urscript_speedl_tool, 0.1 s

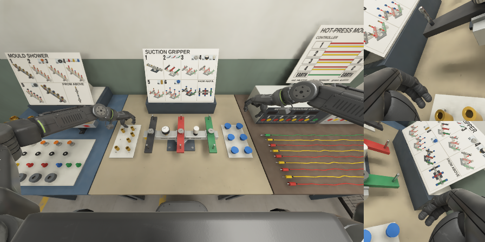R 327 424 380, 0 100 0, -65 0 76, 40, tips 13 13 105, 20 65 105, 5 66 105, -8 33 55, -18 32 50. L -309 582 425, 0 100 0, -71 0 -71, 27, tips 13 -19 105, 20 -60 105, 5 -59 105, -8 -34 56, -18 -33 50. Base. Head 0 52. Camera 648, 0 79 61, 100 0 0

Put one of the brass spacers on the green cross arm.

speedl(in_tool([0.000, 0.000, 0.000, 0.00, 0.00, 0.00]), a=5) # right
rq_move(128) # right
set_thumb([0.000, 0.000, 0.000]) # right
set_index([0.000, 0.000, 0.000]) # right
set_middle([0.000, 0.000, 0.000]) # right
set_ring([0.000, 0.000, 0.000]) # right
set_little([0.000, 0.000, 0.000]) # right
speedl(in_tool([-0.001, 0.000, 0.024, 0.00, 0.00, 0.00]), a=5) # left
rq_move(167) # left
set_thumb([0.000, 0.000, 0.000]) # left
set_index([0.000, 0.000, 0.000]) # left
set_middle([0.000, 0.000, 0.000]) # left
set_ring([0.000, 0.000, 0.000]) # left
set_little([0.000, 0.000, 0.000]) # left
set_base([0.000, 0.000, 0.00])
set_head([0.00, 0.00])
